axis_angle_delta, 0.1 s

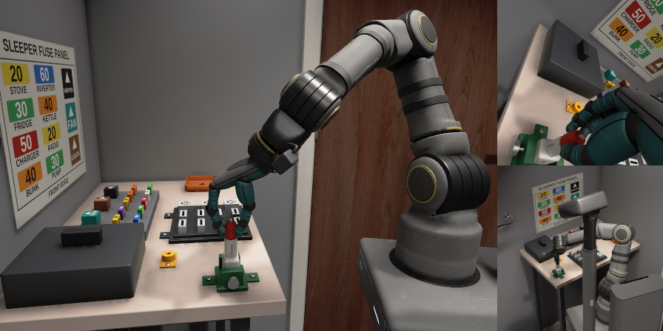R 409 152 970, -1 0 -100, 98 -22 -1, 12, tips 13 27 104, 21 51 105, 5 53 105. Base. Camera 314 629 1188, 14 -96 -24, -99 -15 2

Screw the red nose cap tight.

position: 0.0 0.0 0.1; rotation: -0.01 -0.02 -1.00 25.5; gripper: 0.0; thumb: 0.1 1.0 -0.3; index: -0.1 -0.5 -0.2; middle: -0.1 -0.5 -0.1
base: 0.0 0.0 0.0
